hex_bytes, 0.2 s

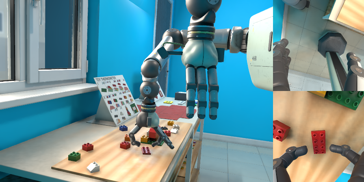R 55 343 969, -1 100 0, 100 1 7, 45, tips 0 -32 129, 23 103 129, 0 30 130, -23 102 130. L 141 95 565, 0 100 0, 6 0 100, 126, tips 0 76 145, 23 -74 147, 0 -74 147, -23 -74 147. Base. Camera 373, 1 12 99, 100 -5 0

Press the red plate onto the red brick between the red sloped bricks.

8057FE8B1800800800A4D800800800800800800800800800800800800800800800800800800000800800800800800800800800800800800800800800800
